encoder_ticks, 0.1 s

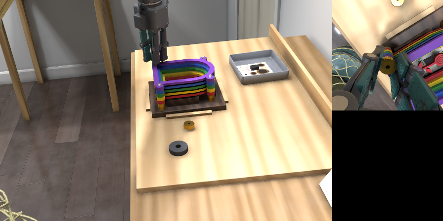R joints 145 25 39 108 -44 -63 28, 680 -103 121, 0 0 -100, 35 -94 0, 22. Torso joints 480. Camera 277 -1131 640, 32 78 -54, 90 -42 -8
3698,2327,2490,3276,1544,1331,2371,22,480

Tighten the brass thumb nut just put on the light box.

3739,2272,2421,3275,1619,1374,2653,13,479
